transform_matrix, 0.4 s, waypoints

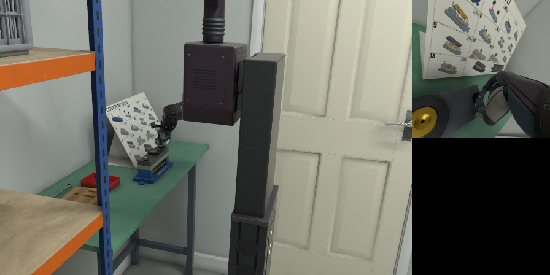R 391 -458 93, 0 0 -100, 61 -79 0, 3, tips 15 28 89, 15 49 91, 6 37 53, -8 36 47, -18 35 43. Base. Camera -247 1107 663, 25 -92 -30, -96 -28 4
matrix: 0.791 0.612 -0.003 0.391 0.612 -0.791 -0.001 -0.458 -0.003 -0.001 -1.000 0.093; gripper: 0.003; thumb: 0.015 0.028 0.089; index: 0.015 0.049 0.091; middle: 0.006 0.037 0.053; ring: -0.008 0.036 0.047; little: -0.018 0.035 0.043
base: 0.000 0.000 0.000

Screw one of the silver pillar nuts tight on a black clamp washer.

matrix: 0.596 0.803 -0.003 0.391 0.803 -0.596 -0.003 -0.457 -0.004 -0.001 -1.000 0.092; gripper: 0.009; thumb: 0.015 0.023 0.090; index: 0.014 0.054 0.092; ring: -0.008 0.035 0.047
